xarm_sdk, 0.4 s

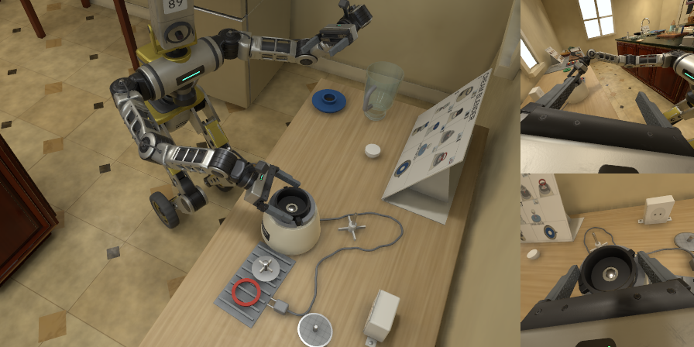R 748 -117 148, 70 51 -50, 58 -81 0, 104. L 463 261 294, 7 -99 -12, -92 -1 -39, 110. Base. Camera 1195 -595 1047, -49 41 -77, 65 76 -1
right.set_servo_cartesian([747.6, -116.6, 147.5, -180.0, -60.0, 35.7])
right.set_gripper_position(806)
left.set_servo_cartesian([463.3, 260.7, 293.5, -107.7, -66.1, -159.9])
left.set_gripper_position(850)
base.move(0.0, 0.0, 0.0)

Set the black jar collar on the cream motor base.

right.set_servo_cartesian([746.5, -113.1, 147.6, -180.0, -60.0, 35.4])
right.set_gripper_position(610)
